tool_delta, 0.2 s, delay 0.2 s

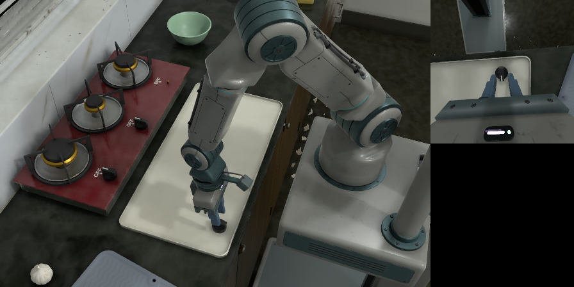R 18 1009 690, 16 99 -6, -32 0 -95, 26. Camera 1067, 1 74 67, 100 -1 0

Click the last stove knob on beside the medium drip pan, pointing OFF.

R497498527499501505500
